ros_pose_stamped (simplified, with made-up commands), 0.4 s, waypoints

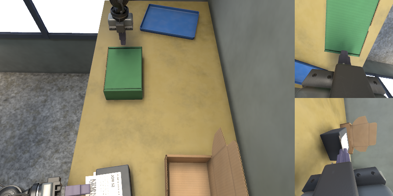R 397 -514 84, 96 17 -24, 23 4 97, 0. L 471 83 143, 0 -7 -100, -100 -4 0, 0. Base. Camera 591 -599 800, -1 51 -86, 100 2 0
right_pose: {position: {x: 0.3966, y: -0.5136, z: 0.0840}, orientation: {x: 0.506, y: 0.602, z: 0.473, w: 0.397}}
right_gripper: {position: 0.0002}
left_pose: {position: {x: 0.4713, y: 0.0829, z: 0.1426}, orientation: {x: 0.720, y: -0.693, z: 0.025, w: 0.025}}
left_gripper: {position: 0.0000}
base: {forward: 0.0000, left: 0.0000, turn_left: 0.000}

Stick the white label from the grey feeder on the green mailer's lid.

right_pose: {position: {x: 0.3966, y: -0.5112, z: 0.1240}, orientation: {x: 0.506, y: 0.603, z: 0.471, w: 0.397}}
right_gripper: {position: 0.0000}
left_pose: {position: {x: 0.4713, y: 0.0828, z: 0.1428}, orientation: {x: 0.720, y: -0.694, z: 0.025, w: 0.025}}
